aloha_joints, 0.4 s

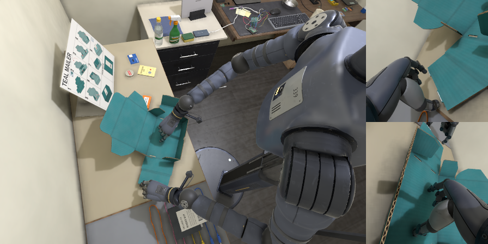R joints 29 18 -73 75 43 -31 -35, 438 28 835, 26 -2 -96, 12 99 1, 66, tips 15 -8 124, 18 102 125, 6 44 75, -10 40 66, -22 39 60. L joints -28 18 -3 98 -25 -19 33, 383 324 855, 30 20 -93, -95 5 -30, 49, tips 15 -4 124, 15 -91 125, 6 -44 74, -10 -40 66, -22 -39 60. Torso joints 922. Base. Camera 314 380 1747, 6 -44 -90, -92 -38 12
[-0.481, 0.313, -0.048, 1.715, -0.430, -0.333, 0.568, 0.51, 0.015, -0.004, 0.124, 0.015, -0.091, 0.125, 0.006, -0.044, 0.074, -0.010, -0.040, 0.066, -0.022, -0.039, 0.060, 0.502, 0.319, -1.280, 1.314, 0.742, -0.538, -0.618, 0.69, 0.015, -0.008, 0.124, 0.018, 0.102, 0.125, 0.006, 0.044, 0.075, -0.010, 0.040, 0.066, -0.022, 0.039, 0.060, 0.922, 0.000, 0.000, 0.000]

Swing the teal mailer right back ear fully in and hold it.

[-0.478, 0.314, -0.049, 1.711, -0.428, -0.333, 0.568, 0.51, 0.015, -0.003, 0.124, 0.015, -0.090, 0.125, 0.006, -0.044, 0.074, -0.010, -0.040, 0.066, -0.021, -0.039, 0.060, 0.514, 0.359, -1.254, 1.446, 0.706, -0.647, -0.552, 0.70, 0.016, -0.011, 0.124, 0.017, 0.103, 0.125, 0.006, 0.044, 0.074, -0.010, 0.040, 0.067, -0.021, 0.039, 0.060, 0.922, 0.000, 0.000, 0.000]
